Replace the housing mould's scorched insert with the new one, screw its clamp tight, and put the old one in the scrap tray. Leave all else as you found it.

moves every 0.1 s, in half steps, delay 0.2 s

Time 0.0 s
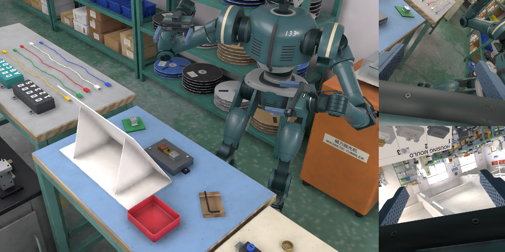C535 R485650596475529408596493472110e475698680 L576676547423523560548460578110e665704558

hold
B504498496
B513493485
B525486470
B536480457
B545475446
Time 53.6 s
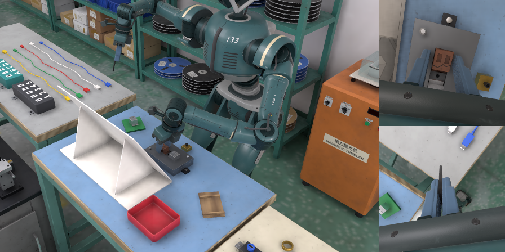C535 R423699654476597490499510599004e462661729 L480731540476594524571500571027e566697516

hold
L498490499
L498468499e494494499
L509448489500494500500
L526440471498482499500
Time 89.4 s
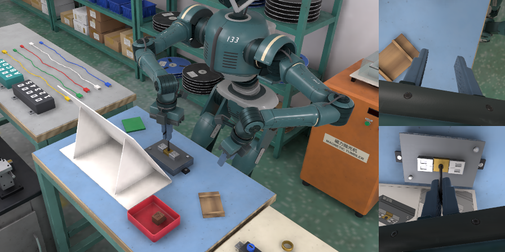C535 R485715532500600500578500437004e460665603 L534713503474593526571500570042e619668513

R498502508500608500500e494510503
R501502507502608501500e498514503
R501502507502608501500
R502502508502608501500
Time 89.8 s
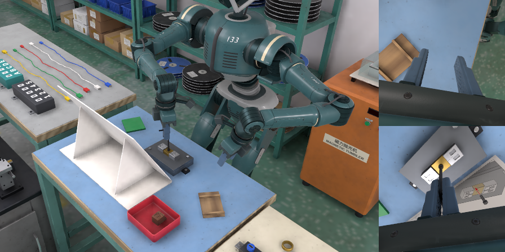C535 R484715534500600500507500400004e459666605 L534713503474593526571500570042e619668513

R503502506500608500500
R504502505500600500500
R503496504
R500490500501500498500
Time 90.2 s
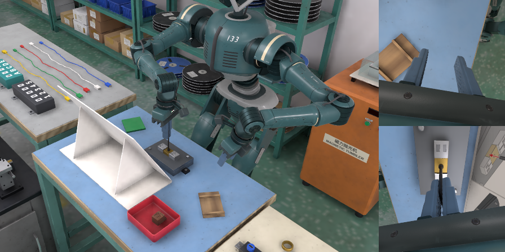C535 R485715535500600500432500426004e458668605 L534713503474593527571500570042e619668513

R497488496501448498500
R496494495500410500500
R497500494500394500500
R498500492500392500500
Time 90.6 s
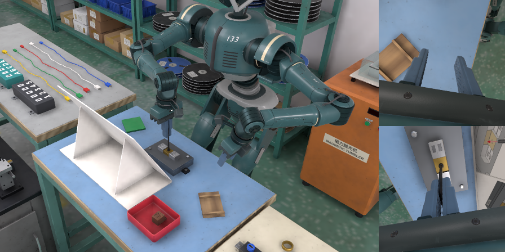C535 R485713535500600500442500419004e458666605 L534713503474593526571500570042e619668513

R499500493498394499500
R501500494498394499500
R502500492500394500500
R504500493500392500500
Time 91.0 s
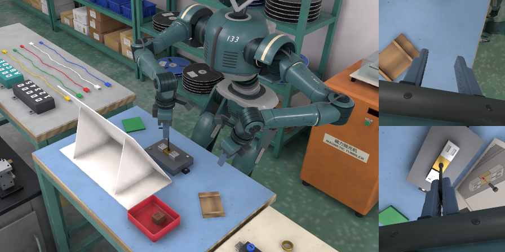C535 R484714534500600500518500402004e459665604 L534713503474593526571500570042e619668513

R505500496498392499500
R506500497498392499500
R506500497500394500500
R508500498500394500500
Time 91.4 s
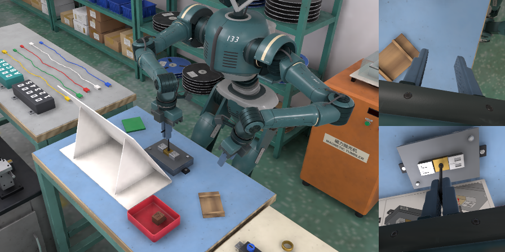C535 R485714532500600500584500446004e460664603 L534713503474593526571500570042e619668513

R507498499500394500500
R506498501500394500500
R507500504501392498500
R507500504501392498500e500506500
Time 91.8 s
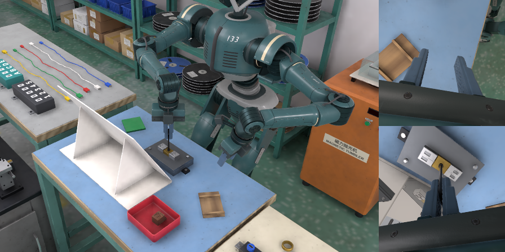C535 R487713532499600500597501522004e461663602 L534713503474593526571500570042e619668513

R504500505499392497500
R503500506499394497500
R503500506500394500500
R501500507500394500500 L500500500
